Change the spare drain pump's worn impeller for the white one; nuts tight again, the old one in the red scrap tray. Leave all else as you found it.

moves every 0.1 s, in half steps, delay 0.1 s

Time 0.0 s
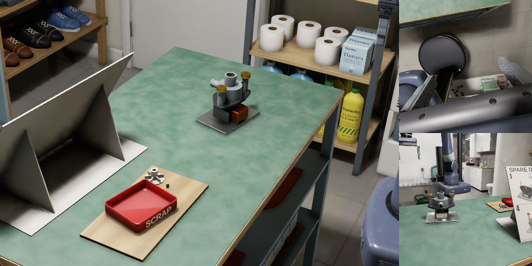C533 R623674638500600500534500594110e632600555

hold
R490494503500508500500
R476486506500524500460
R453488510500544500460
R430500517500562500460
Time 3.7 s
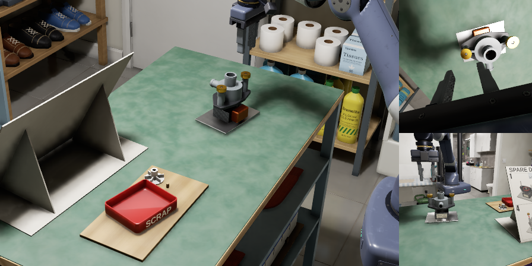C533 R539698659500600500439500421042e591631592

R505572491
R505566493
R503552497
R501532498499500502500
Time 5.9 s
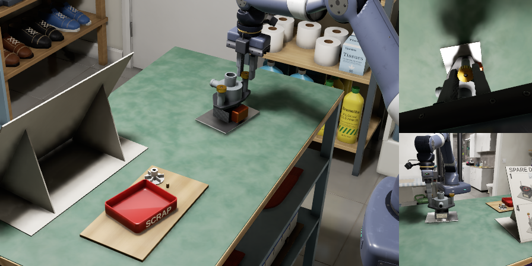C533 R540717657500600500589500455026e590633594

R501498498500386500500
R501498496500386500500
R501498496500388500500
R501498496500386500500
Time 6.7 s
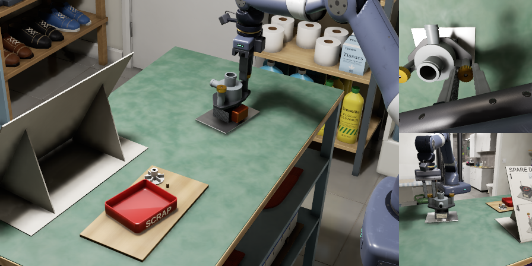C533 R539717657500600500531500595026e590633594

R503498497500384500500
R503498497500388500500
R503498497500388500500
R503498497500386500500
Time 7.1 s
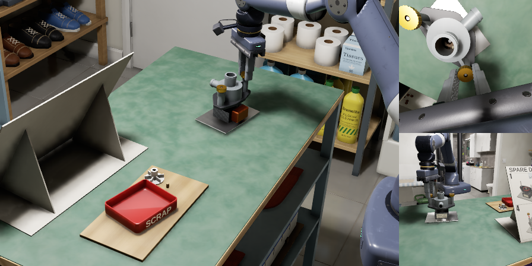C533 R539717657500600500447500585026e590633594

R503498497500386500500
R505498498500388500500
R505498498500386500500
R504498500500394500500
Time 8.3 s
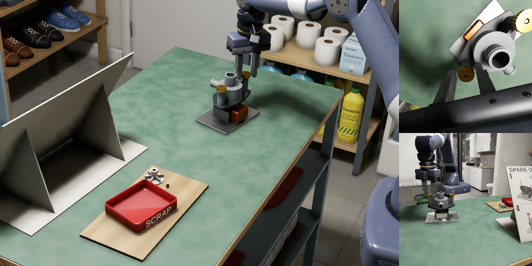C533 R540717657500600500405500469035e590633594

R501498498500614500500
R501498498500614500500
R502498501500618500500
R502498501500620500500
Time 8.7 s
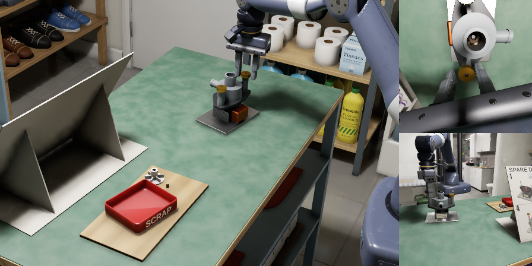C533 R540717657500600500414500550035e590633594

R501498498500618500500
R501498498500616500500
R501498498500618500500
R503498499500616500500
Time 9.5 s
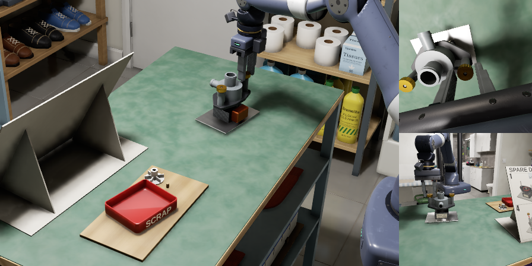C533 R540717657500600500568500573035e590633594

R502500501500616500500
R502498501500618500500
R503498499500618500500
R501498498500618500500
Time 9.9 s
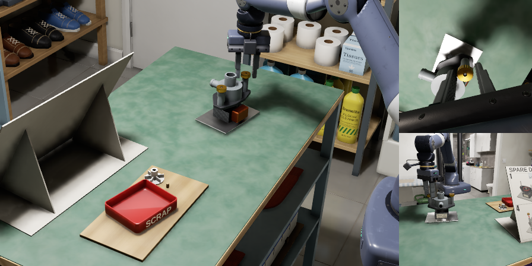C533 R540717657500600500600500493035e590633594

R501498498500618500500
R501498498500618500500
R503498499502616501500
R503498499502618501500
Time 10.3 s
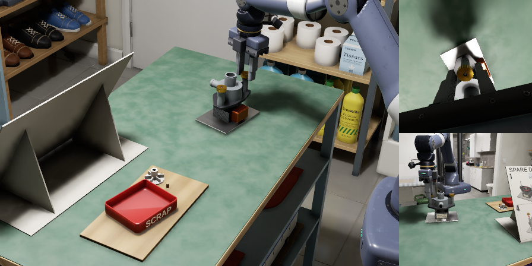C533 R540717657500600500557500418035e590633594

R501498498500616500500
R501498498500610500500
R501500498500582500500
R503498499500550500465
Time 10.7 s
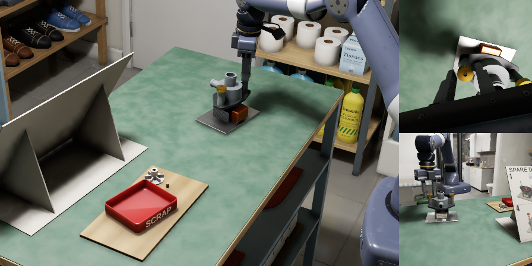C533 R540717657500600500477500403035e590633594

R502498501500524500500
hold
hold
hold
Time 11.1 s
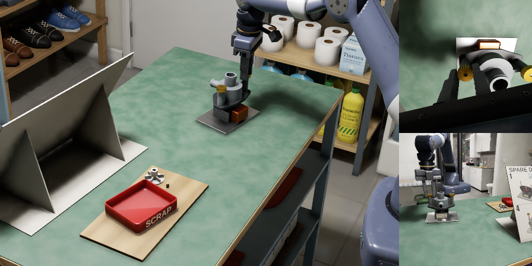C533 R540717657500600500462500408026e590633594

hold
R501500498500450500500
R501500498500402500500
R501500498500388500500
R501500498500384500500
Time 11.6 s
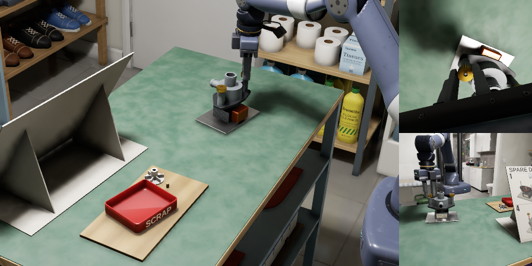C533 R540717657500600500509500400026e590633594

R501500498500382500500
R501500498500380500500
R501500498500382500500
R501500496500384500500
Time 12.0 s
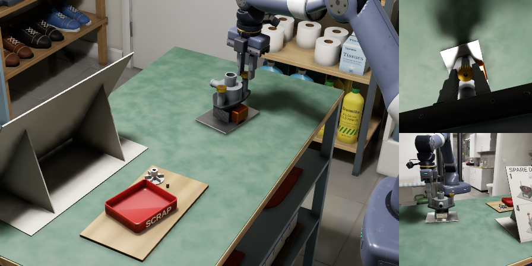C533 R540717657500600500583500445026e590633594

R503500497500384500500
R503500497500384500500
R503500497500382500500
R503500497498382499500
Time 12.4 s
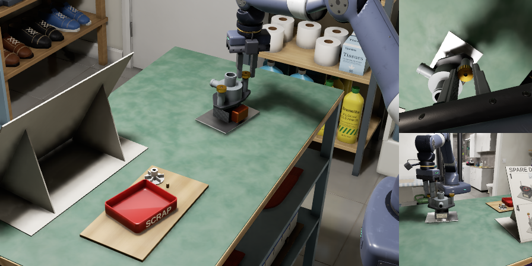C533 R540716657500600500595500530026e590633594

R503500497498384499500
R503500497500384500500
R503500497500382500500
R503500497500382500500
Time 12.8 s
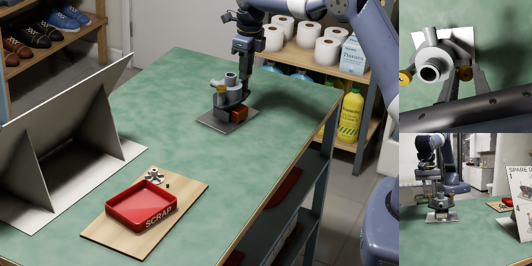C533 R540716657500600500537500593026e590633594

R503500497501382498500
R503500497501382498500
R504500500500382500500
R504500500500384500500
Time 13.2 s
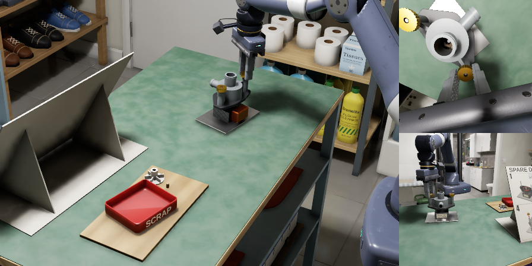C533 R540716657500600500451500587026e590633594

R504500500500382500500
R503500499500384500500
R503500499500382500500
R503500499500386500500
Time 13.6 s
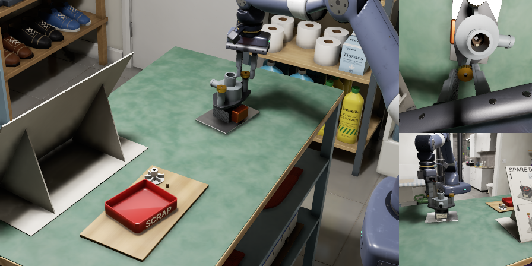C533 R540716657500600499401500516026e590633594

R503500499500416500500
R503500499500450500510
R503500499500476500509
hold
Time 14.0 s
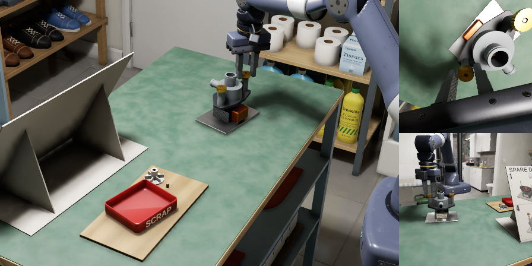C533 R540717657500600499407500463035e590633594

hold
R502498501502508501500
R500498500502550501500
R501498498500594500500
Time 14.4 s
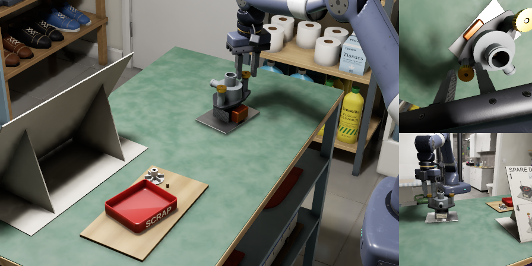C533 R540717657500600500405500468035e590633594

R501498498500614500500
R503498499500616500500
R503498499500616500500
R503498499500618500500
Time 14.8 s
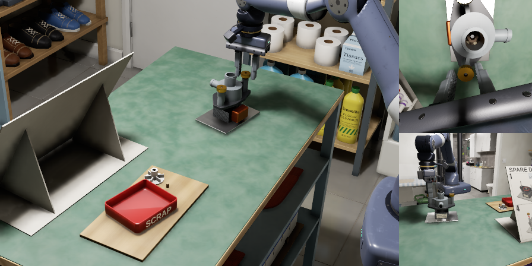C533 R540717657500600500414500550035e590633594

R501498498500618500500
R501498498500618500500
R501500498500618500500
R503500499500616500500
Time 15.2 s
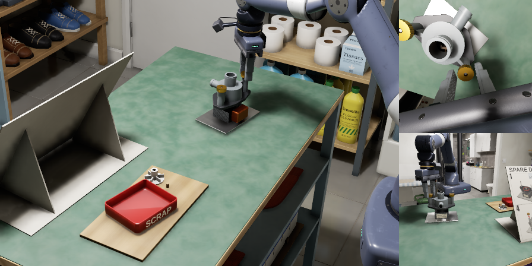C533 R540717657500600500485500599035e590633594

R503498499500618500500
R503498499500618500500
R501498498500618500500
R501498498500616500500
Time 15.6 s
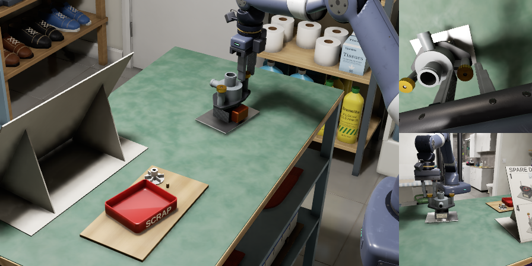C533 R540717657500600500568500573035e590633594

R501498498502618501500
R503498499502618501500
R503498499500616500500
R502498501500616500500
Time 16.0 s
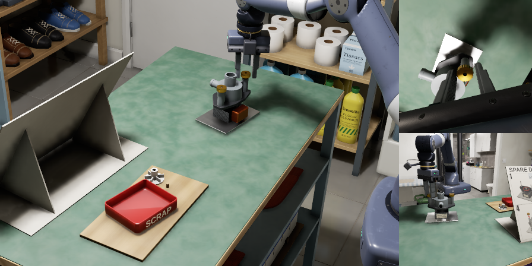C533 R540717657500600500600500494035e590633593

R500500500500620500500
R501500498500620500500
R501498498502616501500
R503498499502614501500
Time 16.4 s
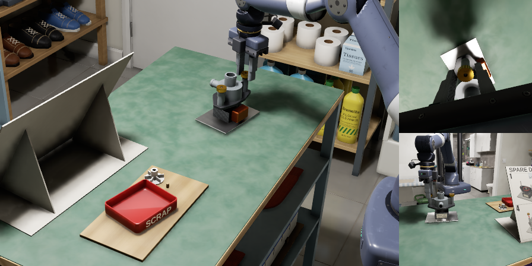C533 R540717657500600500557499418035e590633594

R503498499499618502500
R503498499499614502500
R501498498500584500500
R501498498500550500465
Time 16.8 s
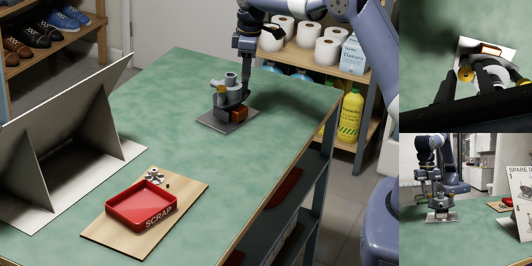C533 R540717657500600499477499403035e590633594

R501498498500522500500
hold
hold
hold
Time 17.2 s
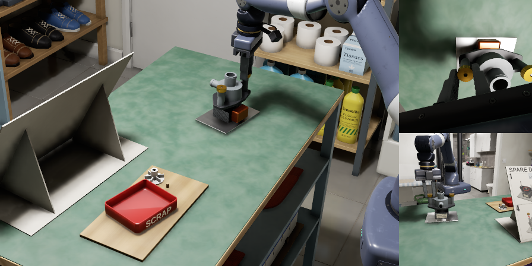C533 R540717657500600499462499408026e590633594

hold
R503498499500452500500
R503498499500402500500
R503498499502384501500
R503498499502384501500
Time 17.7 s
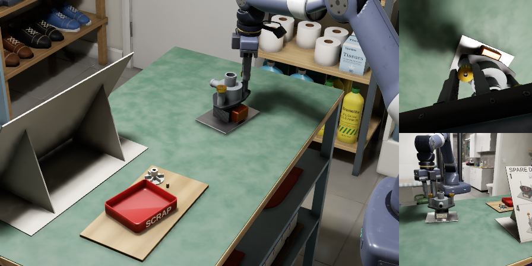C533 R540717657500600499508499400026e590633594

R501498498500382500500
R501498498500384500500
R501498498500384500500
R503498499500382500500
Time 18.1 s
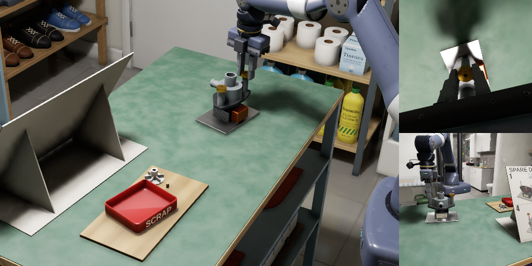C533 R540717657500600500583500444026e590633594

R503498497500384500500
R503498497500384500500
R503498497500384500500
R503498497500382500500
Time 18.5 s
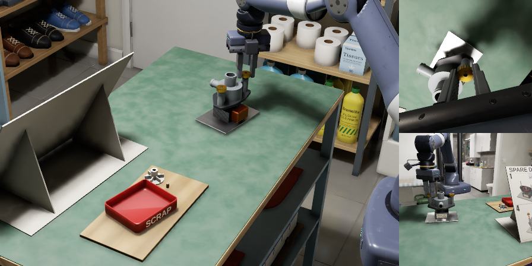C533 R540717657500600500596500530026e590633594

R503498497500382500500
R503498497500380500500
R503498497500382500500
R503498497500382500500
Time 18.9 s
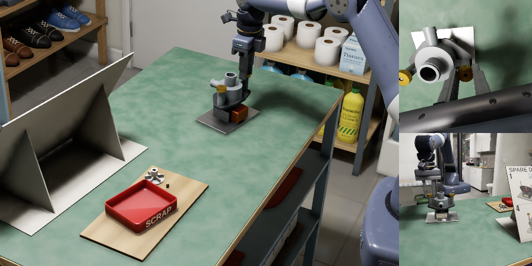C533 R540717657500600500537500593026e590633594

R503498497501382498500
R503498499501384498500
R503498499500382500500
R503498499500380500500
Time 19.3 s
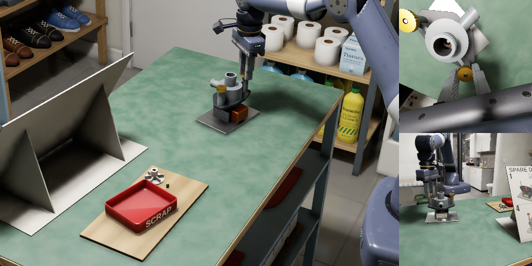C533 R540716657500600500450500587026e590633594

R503498499500384500500
R503498499500382500500
R503498499500382500500
R503498499500390500500
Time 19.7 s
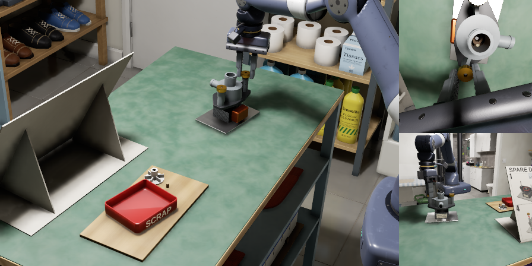C533 R540716657500600500401500516026e590633594

R503498499500416500500
R503498499500450500510
R503498499500476500500
hold
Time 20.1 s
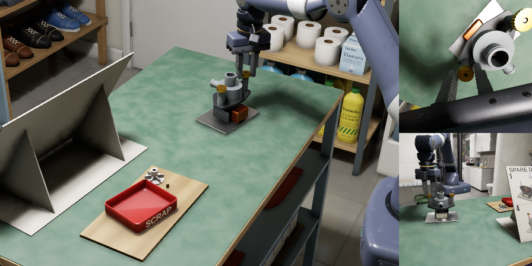C533 R540716657500600500407500463035e590633594

hold
R501498498500508500500
R501498498500550500500
R501498498500594500500
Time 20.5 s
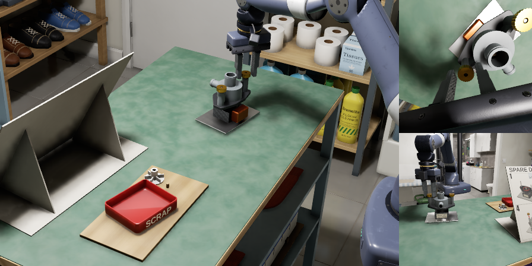C533 R540716657500600500405500468036e590633594

R503498499500614500500
R503498499500616500500
R503498499500616500500
R501498498500618500500
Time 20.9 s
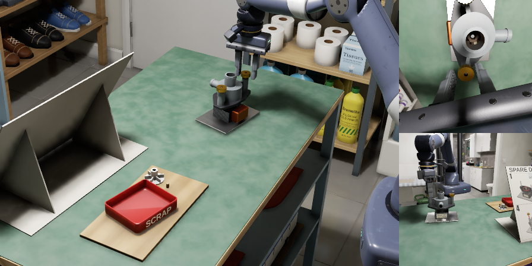C533 R540716657500600499414500551036e590633594

R501498498500616500500
R501498498500616500500
R503498499500616500500
R503498499500620500500
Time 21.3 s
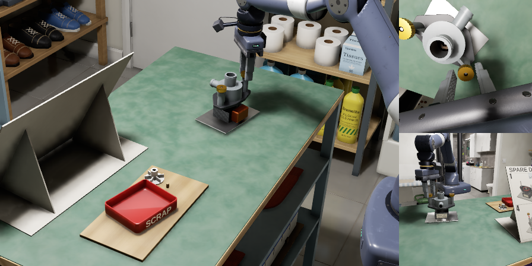C533 R540716657500600500486500599036e590633594

R502498501500616500500
R500500500500616500500
R501500498500618500500
R501498498500618500500
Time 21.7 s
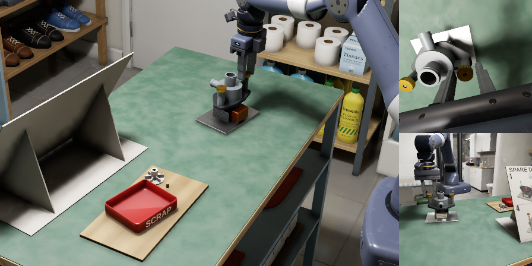C533 R540716657500600500568500573036e590633594

R503498499500618500500
R503498499500616500500
R503498499500618500500
R501498498500616500500
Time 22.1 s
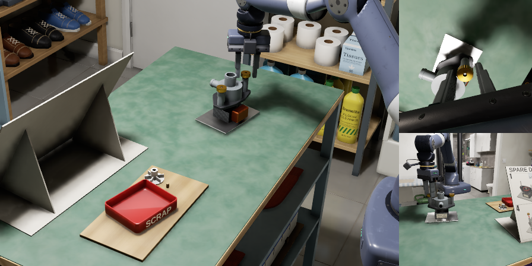C533 R540716657500600500600500492036e590633594

R501498498500614500500
R501498498500616500500
R503500499500618500500
R503500499502618501500
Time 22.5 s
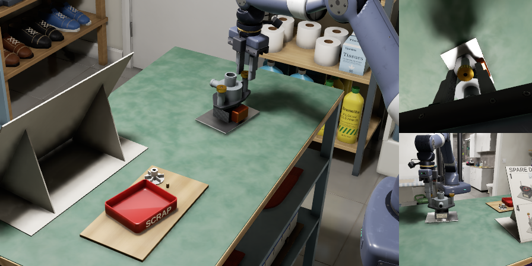C533 R540716657500600499557499418036e590633594

R503498499502618501500
R501496498500612500500
R501498498500582500500
R501500498500552500465
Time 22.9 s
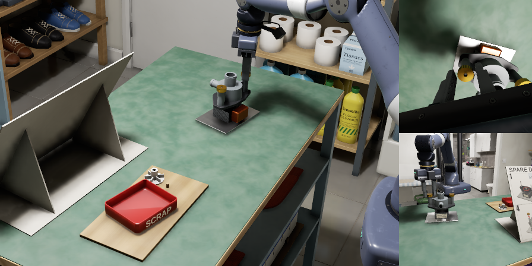C533 R540716657500600500477500403036e590633594

R501498498500524500500
hold
hold
hold
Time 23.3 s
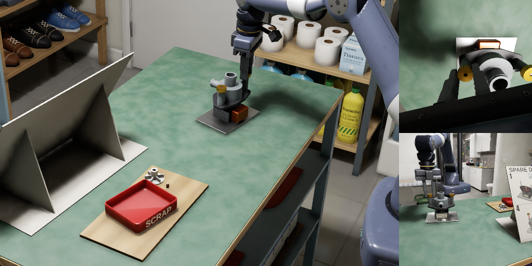C533 R540716657500600500462500408025e590633594

hold
R503498499500450500500
R503498499500400500500
R503498499500386500500
R503498499500384500500
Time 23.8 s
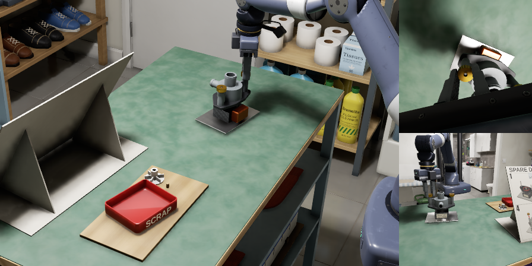C533 R540716657500600500509500400024e590633594

R503498499500384500500
R501498498500382500500
R501498498500380500500
R503498499500384500500
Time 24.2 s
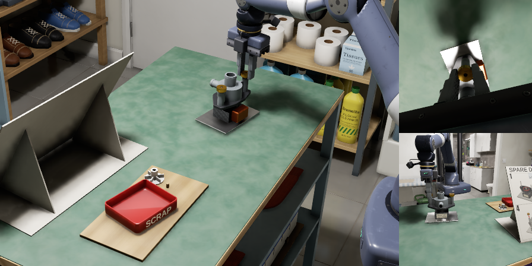C533 R540716657500600500583500444024e590633594

R503498499500382500500
R503498497500384500500
R503498497500382500500
R503498497500384500500
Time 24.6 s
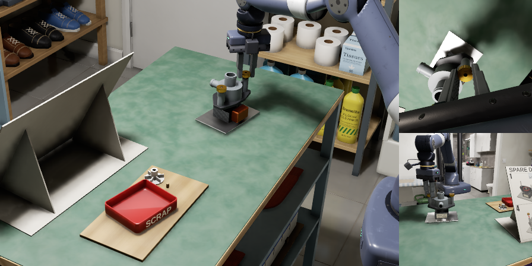C533 R540716657500600500596500530024e590633593

R503498497500382500500
R503498497500382500500
R503498497501382498500
R503498499501382498500
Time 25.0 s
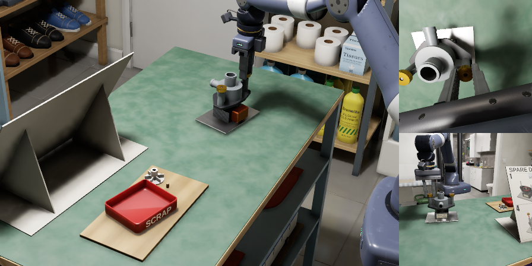C533 R540716657499600500537500593024e590633593

R503498499500382500500
R503498499500384500500
R503498499501384498500
R503498499500380500500
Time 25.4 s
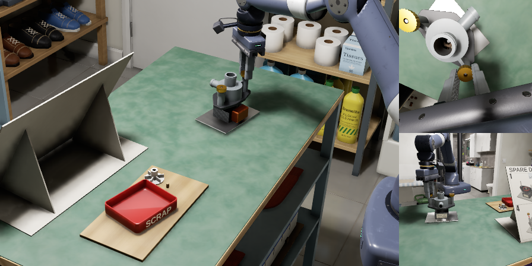C533 R540716657500600500451500587024e590633594

R503498499500384500500
R503498499500382500500
R503498499500384500500
R503498499502386501500
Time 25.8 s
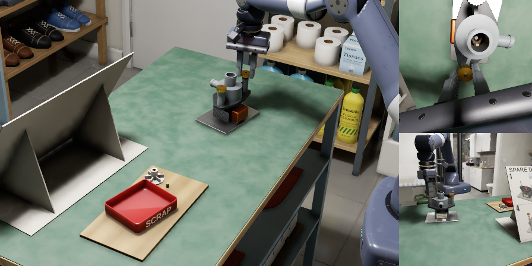C533 R540716657500600499401500517024e590633594

R503498499500416500500
R503498499500448500511
R503498499500476500500
R503498499500494500500
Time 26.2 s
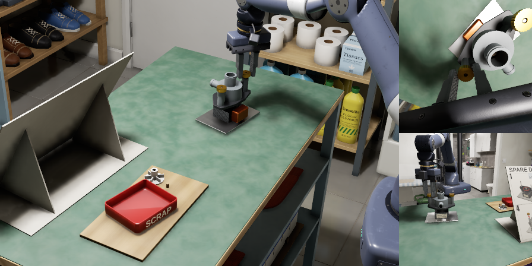C533 R540716657500600500407500462033e590633594

hold
R501498498500508500500
R501498498500546500500
R501498498500588500500
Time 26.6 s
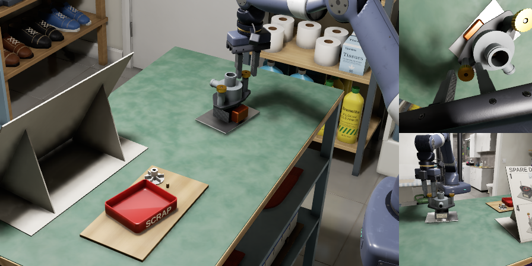C533 R540716657500600499405500468035e590633594

R503498499500606500500
R503498499500610500500
R501498498500608500500
R501498498500610500500
